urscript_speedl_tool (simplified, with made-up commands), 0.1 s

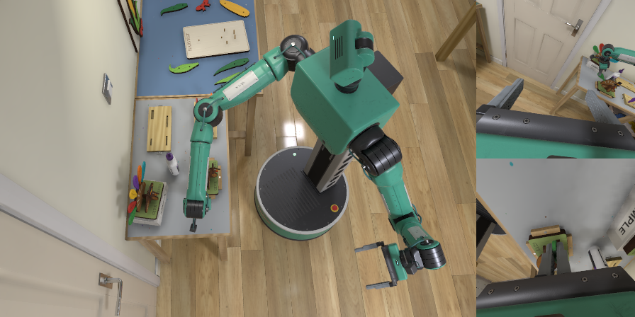R -150 1628 496, -2 90 43, -100 0 -4, 5. L 430 1332 175, -88 45 -14, -25 -20 95, 110. Base. Camera 1734, 1 92 39, 100 -1 0

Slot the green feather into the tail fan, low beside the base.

right: speedl(in_tool([-0.011, 0.000, 0.020, 0.00, 0.00, 0.00]), a=5)
right: rq_move(255)
left: speedl(in_tool([0.000, 0.000, 0.000, 0.00, 0.00, 0.00]), a=5)
left: rq_move(0)
set_base([0.000, 0.000, 0.00])
